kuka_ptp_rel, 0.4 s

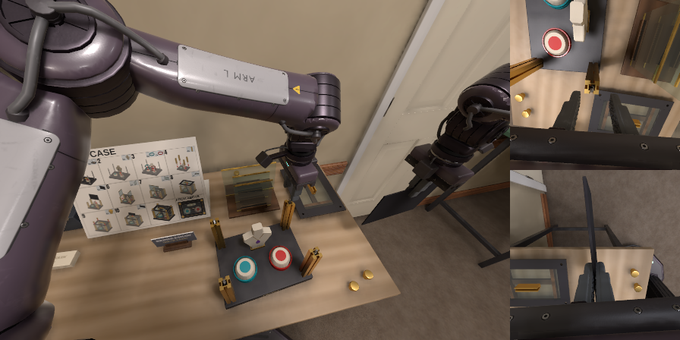R joints 141 57 -146 95 -78 24 8, 478 -411 227, 0 0 -100, -94 -34 0, 2. L joints 124 -5 -117 84 -63 37 110, 464 -80 230, 0 0 -100, 94 34 0, 38. Torso joints 749. Base. Head 3 46. Camera 136 1 641, 70 4 -72, 5 -100 0

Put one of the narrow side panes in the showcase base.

R: PTP_REL {A1 -0.05, A2 -0.03, A3 -0.01, A4 -0.09, A5 0.03, A6 0.03, A7 -0.05}
R: GRIP(0.0)
L: PTP_REL {A1 4.12, A2 1.39, A3 -0.91, A4 -3.52, A5 -3.22, A6 6.06, A7 -6.68}
L: GRIP(23.8)
